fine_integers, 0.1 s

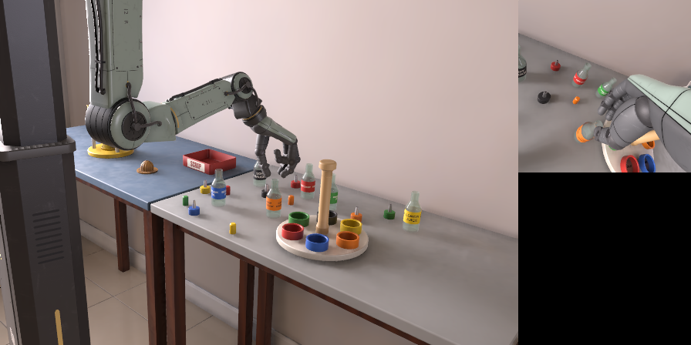R 506 69 134, 0 0 -100, 96 -28 0, 24, tips 20 36 148, 30 79 150, 8 78 149, -13 48 79. Base. Camera -277 -937 561, 56 77 -32, 82 -58 4
50601,6944,13380,-25065,-18886,-27,2360,2007,3608,14772,3033,7909,14989,799,7848,14915,-1331,4837,7873,0,0,0

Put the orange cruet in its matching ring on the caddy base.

50601,6940,13268,-25076,-18856,-38,2613,1993,3448,14900,3045,7710,15008,800,7769,15038,-1328,4843,8012,-5,0,4
